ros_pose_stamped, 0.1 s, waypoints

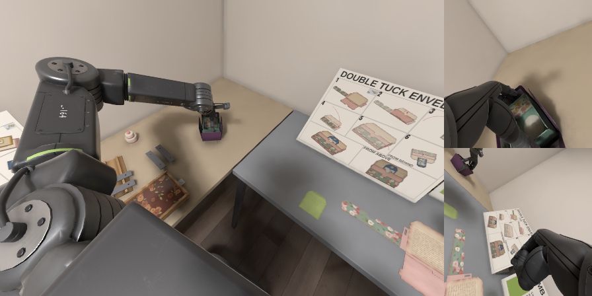R 408 -397 193, 54 -1 -84, 70 55 45, 0, tips 18 37 67, 15 39 104, 5 36 62, -8 33 56, -19 32 50. L 562 340 74, 3 -9 -100, -85 -53 2, 81, tips 13 13 102, 18 -91 103, 3 -91 104, -11 -92 101, -23 -88 86. Base. Head 30 50. Camera 119 38 535, 55 32 -77, 50 -87 0
right_pose: {position: {x: 0.4076, y: -0.3966, z: 0.1926}, orientation: {x: 0.455, y: 0.844, z: 0.132, w: 0.251}}
right_gripper: {position: 0.0000}
right_thumb: {thumb_x: 0.0177, thumb_y: 0.0374, thumb_z: 0.0674}
right_index: {index_x: 0.0146, index_y: 0.0394, index_z: 0.1043}
right_middle: {middle_x: 0.0048, middle_y: 0.0363, middle_z: 0.0625}
right_ring: {ring_x: -0.0085, ring_y: 0.0334, ring_z: 0.0556}
right_little: {little_x: -0.0189, little_y: 0.0324, little_z: 0.0503}
left_pose: {position: {x: 0.5616, y: 0.3395, z: 0.0737}, orientation: {x: 0.875, y: -0.483, z: 0.036, w: 0.029}}
left_gripper: {position: 0.0806}
left_thumb: {thumb_x: 0.0131, thumb_y: 0.0125, thumb_z: 0.1022}
left_index: {index_x: 0.0175, index_y: -0.0910, index_z: 0.1034}
left_middle: {middle_x: 0.0034, middle_y: -0.0913, middle_z: 0.1043}
left_ring: {ring_x: -0.0107, ring_y: -0.0922, ring_z: 0.1011}
left_little: {little_x: -0.0233, little_y: -0.0879, little_z: 0.0856}
base: {forward: 0.0000, left: 0.0000, turn_left: 0.000}
head: {pan: 0.523, tilt: 0.874}

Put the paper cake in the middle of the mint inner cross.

right_pose: {position: {x: 0.4075, y: -0.3965, z: 0.1926}, orientation: {x: 0.460, y: 0.841, z: 0.131, w: 0.251}}
right_thumb: {thumb_x: 0.0178, thumb_y: 0.0370, thumb_z: 0.0678}
right_index: {index_x: 0.0146, index_y: 0.0398, index_z: 0.1042}
right_middle: {middle_x: 0.0048, middle_y: 0.0362, middle_z: 0.0625}
right_ring: {ring_x: -0.0085, ring_y: 0.0334, ring_z: 0.0555}
right_little: {little_x: -0.0183, little_y: 0.0325, little_z: 0.0508}
left_pose: {position: {x: 0.5619, y: 0.3395, z: 0.1273}, orientation: {x: 0.874, y: -0.483, z: 0.036, w: 0.030}}
left_thumb: {thumb_x: 0.0132, thumb_y: 0.0125, thumb_z: 0.1028}
left_index: {index_x: 0.0175, index_y: -0.0911, index_z: 0.1033}
left_middle: {middle_x: 0.0035, middle_y: -0.0915, middle_z: 0.1042}
left_ring: {ring_x: -0.0106, ring_y: -0.0924, ring_z: 0.1010}
left_little: {little_x: -0.0238, little_y: -0.0893, little_z: 0.0845}
base: {forward: 0.0002, left: 0.0000, turn_left: -0.001}
head: {pan: 0.518, tilt: 0.874}
